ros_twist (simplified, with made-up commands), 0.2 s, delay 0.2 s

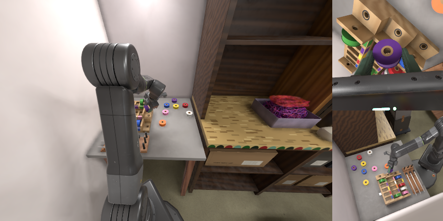R 521 -307 149, 51 13 -85, -85 -2 -52, 55. Base. Camera -97 -50 619, 66 -45 -60, -56 -83 0

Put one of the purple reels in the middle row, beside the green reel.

twist: {linear: {x: 0.115, y: 0.138, z: 0.027}, angular: {x: 0.53, y: 0.26, z: -0.42}}
gripper: {position: 0.050}
cmd_vel: {linear: {x: 0.000, y: 0.000}, angular: {z: 0.00}}
